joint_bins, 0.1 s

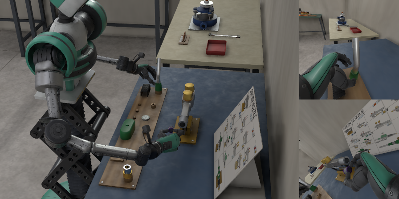R joints 20 46 -36 79 146 -45 -26, 486 -149 920, -15 97 -20, 99 16 6, 9, tips 18 30 107, 18 63 108, 6 45 62, -10 43 56, -22 42 51. L joints -37 24 -7 139 -37 -79 129, 317 324 885, 64 1 -77, 1 -100 -1, 48, tips 15 -16 124, 23 -79 126, 6 -78 125, -10 -40 66, -21 -39 60. Torso joints 328. Base. Camera 731 -1568 1969, -19 83 -53, 98 21 -3

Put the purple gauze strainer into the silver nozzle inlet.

126 120 136 125 122 132 142 0 128 128 128 128 128 128 128 128 128 128 128 128 128 128 128 128 128 128 128 128 128 128 128 128 128 128 128 128 128 128 128 128 128 128 128 128 128 128 128 128 128 128
